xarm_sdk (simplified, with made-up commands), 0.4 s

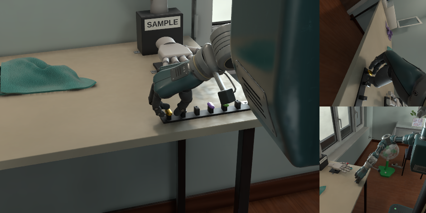R 499 127 29, 48 4 -88, 5 100 7, 13, tips 18 24 125, 21 58 125, 5 47 118, -9 33 67, -20 34 60. Base. Camera -444 301 534, 88 -15 -46, -17 -98 -2
arm.set_servo_cartesian([498.7, 126.8, 29.5, 175.4, 28.3, 175.2])
arm.set_gripper_position(118)
arm.move_thumb(17.9, 24.2, 124.5)
arm.move_index(21.2, 58.4, 125.0)
arm.move_middle(5.3, 46.5, 117.8)
arm.move_ring(-9.5, 33.2, 67.4)
arm.move_little(-19.8, 34.2, 60.2)
base.move(0.0, 0.0, 0.0)

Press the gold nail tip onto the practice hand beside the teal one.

arm.set_servo_cartesian([498.6, 126.8, 29.3, 175.4, 28.3, 175.2])
arm.set_gripper_position(50)
arm.move_thumb(17.9, 30.2, 124.5)
arm.move_index(21.2, 54.4, 125.0)
arm.move_middle(4.5, 45.6, 118.8)
arm.move_ring(-9.7, 32.9, 67.1)
arm.move_little(-19.0, 34.3, 60.4)
base.move(0.1, -0.1, 0.0)
